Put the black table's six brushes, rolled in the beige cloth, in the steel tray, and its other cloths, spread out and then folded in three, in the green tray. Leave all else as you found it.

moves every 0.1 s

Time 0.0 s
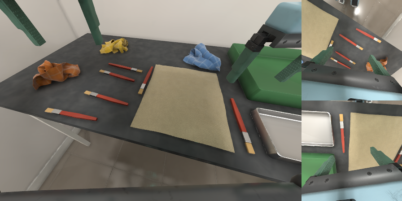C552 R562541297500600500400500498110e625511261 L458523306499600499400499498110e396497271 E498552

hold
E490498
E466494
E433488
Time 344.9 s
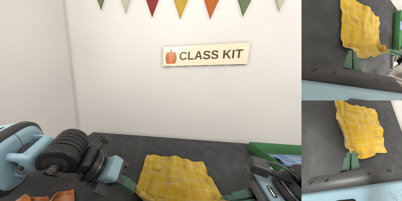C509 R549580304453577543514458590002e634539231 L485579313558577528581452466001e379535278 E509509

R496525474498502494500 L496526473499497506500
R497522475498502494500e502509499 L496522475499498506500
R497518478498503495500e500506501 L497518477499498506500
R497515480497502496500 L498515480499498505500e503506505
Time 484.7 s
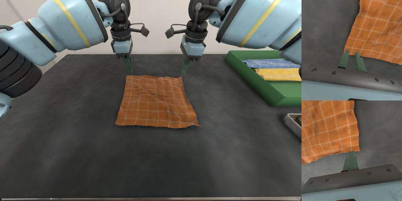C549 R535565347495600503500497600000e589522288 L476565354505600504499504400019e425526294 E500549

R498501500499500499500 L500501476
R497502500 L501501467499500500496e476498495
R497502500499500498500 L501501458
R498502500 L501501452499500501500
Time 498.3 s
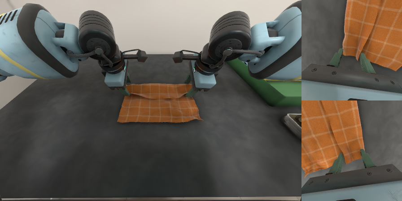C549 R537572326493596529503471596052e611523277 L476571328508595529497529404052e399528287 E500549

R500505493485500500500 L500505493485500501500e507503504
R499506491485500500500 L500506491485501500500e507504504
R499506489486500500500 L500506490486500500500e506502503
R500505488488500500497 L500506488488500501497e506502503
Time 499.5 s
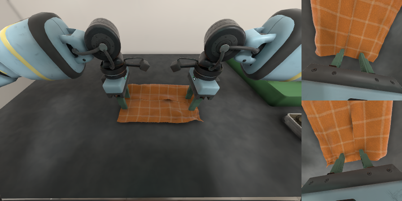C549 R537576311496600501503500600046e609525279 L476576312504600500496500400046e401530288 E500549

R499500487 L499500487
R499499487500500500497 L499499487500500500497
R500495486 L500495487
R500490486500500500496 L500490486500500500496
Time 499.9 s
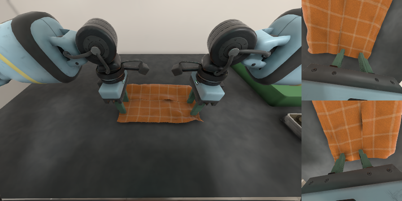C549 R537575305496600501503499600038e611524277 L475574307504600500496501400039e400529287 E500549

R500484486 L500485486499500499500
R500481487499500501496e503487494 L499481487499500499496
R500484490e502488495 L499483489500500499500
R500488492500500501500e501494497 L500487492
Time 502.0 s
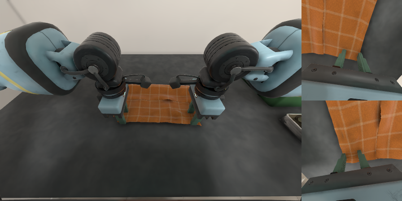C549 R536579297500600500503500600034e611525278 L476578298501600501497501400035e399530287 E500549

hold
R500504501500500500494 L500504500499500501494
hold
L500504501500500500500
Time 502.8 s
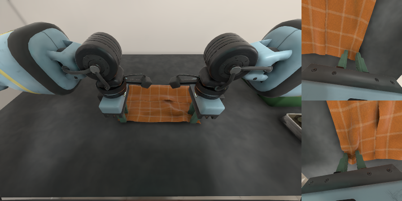C549 R536579297499600500503500600023e611525278 L476578299500600500497500400023e400530288 E500549

R501504504 L500504504
R500504504500500500495 L500504504500500500494
R500504505 L500504504
R500504505500500500494 L500504504499500500494
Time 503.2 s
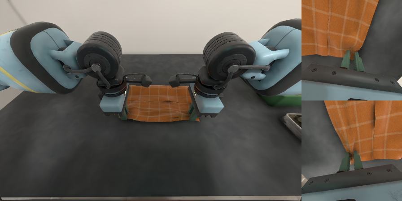C549 R536579299500600500503500600013e610525278 L476578300500600500497500400012e400530288 E500549

R501503505500500500494 L499504506499500500494
R501503504 L499504504500500500500
R500503503500500500495 L500504503500500500495
R500503502
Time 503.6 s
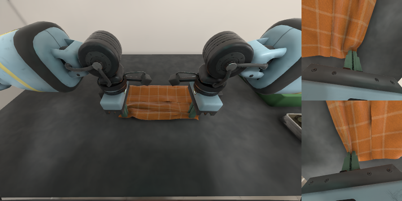C549 R536579300499600500503500600002e610525278 L476578301500600500497500400002e400530288 E500549

hold
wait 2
R500499501499500500500 L499499501
R500494502498500501500 L499494502499500499500
R500489502498500502500 L500488504498500498500
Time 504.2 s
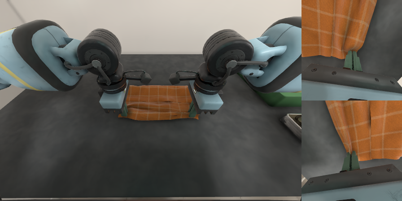C549 R536578300499600499503501600002e610525278 L476577301501600499497499400002e400530287 E500549

R501485502497500503500e502493497 L500484505497500497500e501497500
R501484506496500503500 L500483507495500497500e500493499
R500485509495501503500 L500483509494500498500e502494500
R500485511494501502500 L500484512494500498500
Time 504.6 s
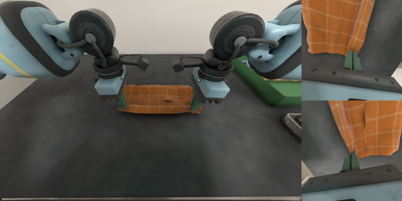C549 R536571303494600493503507600002e610522277 L476570304505600492497492400002e400527287 E500549

R500488512492500502500 L500487515493500498500
R500489515492500502500 L500488517493500499500
R500490516493500501500 L501489517493500500500
R500491516494500500500 L501492517493500500500
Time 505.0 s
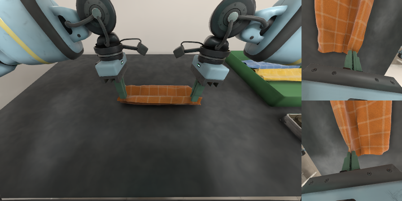C549 R536566309492598482503519598002e606522280 L476564311507598481496482402002e405527289 E500549

R500494517494500500500 L500495518493500500500e515493505
R500499518493499500500 L500500520493500500500e517490505
R501504519492500500500 L500503521493500501500e518495505
R501507519492500500500 L500507520493500501500e520498506
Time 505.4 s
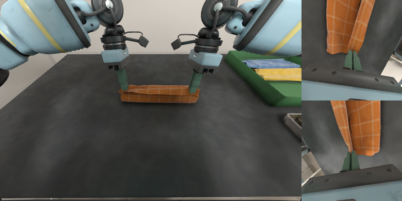C549 R536565317492595471503529596002e600523284 L476563320506595471497471404002e412524291 E500549

R500510517492500500500 L501511519492500500500e521500506
R500511516492500500500e482504509 L501512518492500500500e523503506
R500512515492500500500e481501508 L500514516492500500500e523506506
R500510512494500500500e484501506 L500514512494500500500e520502505
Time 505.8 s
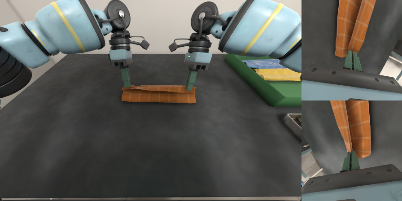C549 R537570324492591459503541591002e591525288 L477568328506591459497459409002e422525294 E500549

R500509508495500500500 L500512509495500500500
R500505504 L500506505
hold
R500500500 L500499500
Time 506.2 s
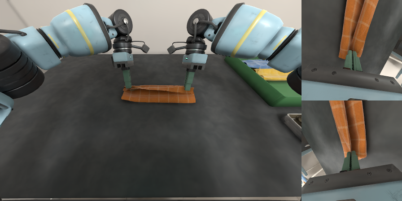C549 R537572326492589455503545589002e588526289 L477572330506589454497455411002e426526294 E500549

hold
hold
R500498502501500500512 L500498500501500500512
R500496503502500500520 L500496501502500500521
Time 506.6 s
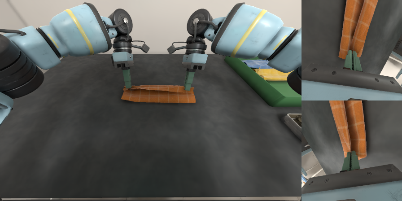C549 R537572327492589456503545589004e588526289 L477571330506589455497455411006e426526294 E500549

R500495502503500500500 L500495501503500500500
R500496501504500500514 L500496500504500500511
R500496501504500500500 L500497500504500500500
R500497501504500500508 L500497500504500500509
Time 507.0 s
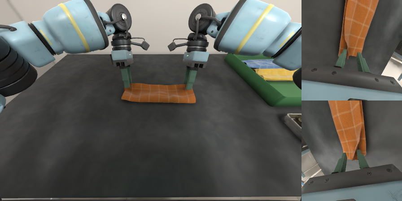C549 R537570327492592461503540592031e589524289 L477569331506592460497460408031e424524294 E500549

R500498500504500500500 L500497500504500500500
R500498500503500500500 L500498500503500500500
L500499500
hold
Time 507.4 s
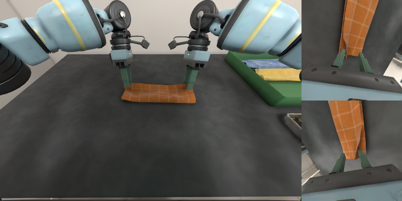C549 R537569327492593465503536593040e591523288 L477569331506593464497464407040e422523293 E500549

hold
R500502501504500500505 L500502501504500500505
R500505502509500500510 L500505503509500500510
R501506503512500500500 L500506504512500500500
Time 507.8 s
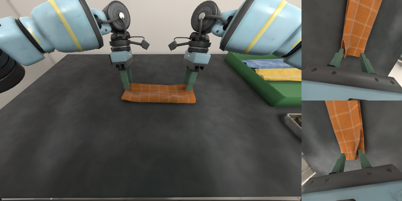C549 R537571328492596473503527596040e593523287 L477570332506596472497473404050e420522293 E500549

R501508505514500500508 L501507505514500500500
R500509508515500498500 L500508507515500500500
R500508510514500497500 L500508509514500501496
R500507511511500498500 L500507511512500502500
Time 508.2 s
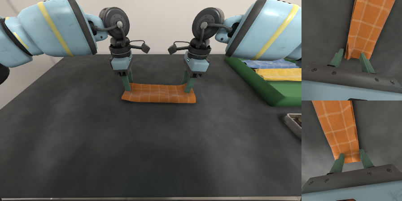C549 R537574332495600494503506600048e598522285 L477573335505600493497494400046e414521291 E500549

R501506512509500498497 L500506513510500502494
R501504512506500499500 L500504513506500501500
R499501512504500500500 L500502512503500500500
R500501513 L501501512502500500500
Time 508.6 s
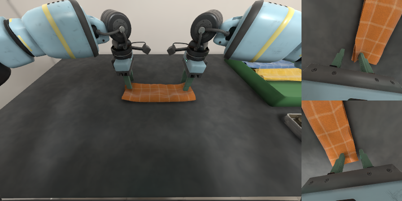C549 R537575337496600502503498600045e598522285 L477575340504600502497502400044e414521291 E500549

R500501513501500500497 L501500513502500500497
R500501512501500500500e493497503 L501500513
R500500511502500500500 L500501511501500500500
R501499509502500500500 L500500508502500500500
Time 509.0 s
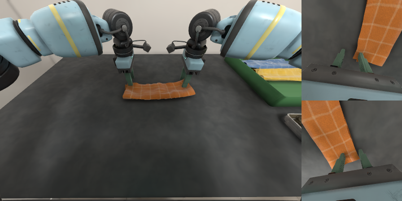C549 R537576342496600504503496600042e595522286 L477575345504600504497504400041e417522292 E500549

R501500506502501500500 L500499506
R500497502501503500497 L500496503500497499500
R500493499499507501508 L500493500499493499500
R501487498498511502500 L499488497498489498500
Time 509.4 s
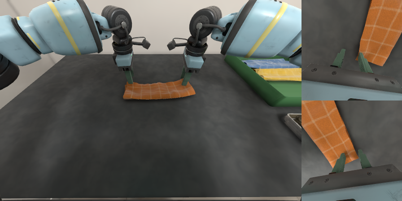C549 R537574343495600504511496599040e594521286 L477573346505600504504504400041e418521292 E500549

R502484497497514503500 L499484496498486497500e498489497
R501482496497516503500 L498482496497484497500
R501483495497517503500 L498482496496483497500
R501486496497517503500 L498486496497483497500
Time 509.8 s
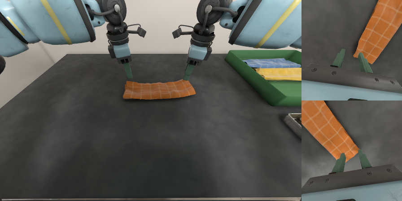C549 R538565341492600502535501594040e595518285 L476564344509600501528498404041e417517291 E500549

R501490496497516503500 L499491495497484497500
R501495495497515502500 L499496495497485498500
R501499495497515502500 L499499495497485499500
R502501495498515501500 L499500495498484499500
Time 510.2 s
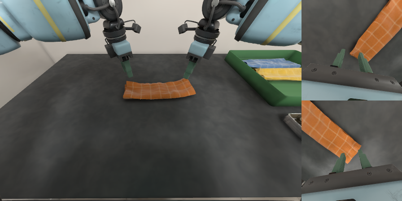C549 R539564339488599500556507583040e597517284 L476563342511599499550494414041e415515290 E500549

R502501494498516501500 L499500494498484499500
R501501493498517501500e505496497 L499501493497484498500
R501501493497517501500e506494495 L499501492497483498500
R501501492497517502500e507498496 L499501491497483499500
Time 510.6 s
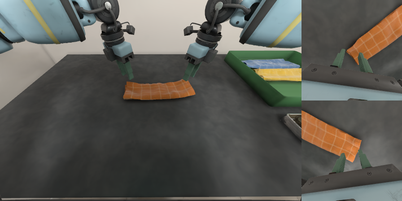C549 R539565336487599499575511565040e600517282 L476564339514599499570489430041e411515289 E500549

R502502492497518502500e508501496 L498501491497483499500
R501501492497518501500e508500495 L499502492497483499500
R501500492498517501503e506497496 L499501492497483499500
R501501492498517501500 L499501491497483499500
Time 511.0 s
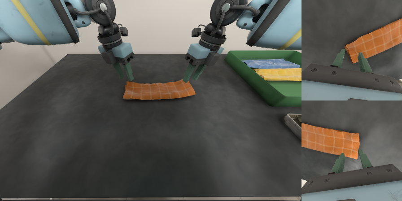C549 R540565333484599500589514543043e604516280 L475564335515599498586486451041e408514287 E500549

R501502492497516501500 L499501491497484499500
R501501493497516501500 L500501491498485499500
R501501493498515501500 L499501492498485499500
R501501493498514501500 L499501492498486499500
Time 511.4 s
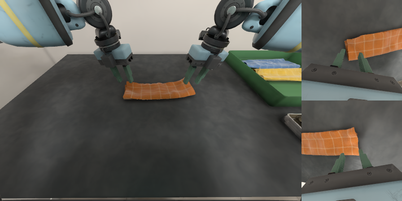C549 R540566329483598500597517520043e606516278 L474565332517599499595483473041e405513285 E500549

R501501494498513501500 L499501493498487499500
R501501494498511501500 L500501494498489499500
R501501495499510501500 L500501494498491499503
R501501496499508501500 L500501495499492499500
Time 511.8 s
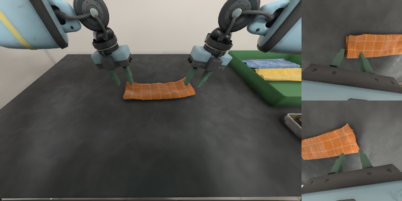C549 R540566327481598501598519503043e609515276 L474565329519598499598481489044e402513284 E500549

R501501497499506500500 L499500496499493499500
R500501498499505500500 L499500497499496500500
R500500498 L500500498499498500500
R500500499500501500500 L501500499500499500500
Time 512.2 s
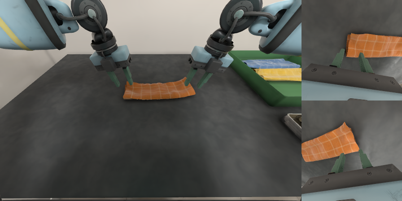C549 R540566326481598501598519497043e610515275 L474565328519598499598481496044e401512283 E500549

L500500500
hold
hold
R500503504500498500500 L501504501500498500500
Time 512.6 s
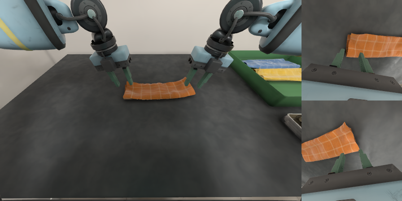C549 R540566326481598501598519497043e610515275 L474566328519598500598481496044e401512283 E500549

R499507509500496499500 L501507501500496501500
R498511514500494498500 L501511502500494502500
R498514517500493498500 L502514502500493502500e504500502
R498514515500493498500 L502515501500493501500e503501502
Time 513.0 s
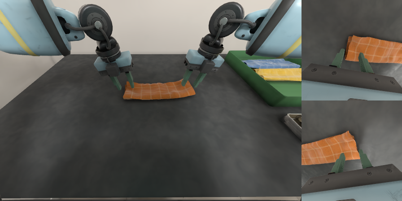C549 R540572332483599499598517506043e606518279 L475571328517599501598483505044e402513284 E500549

R499513511500495499500 L501513501500495501500e503501502
R500511506 L500511501
R500510502 L500509501
R500509500 L500509500
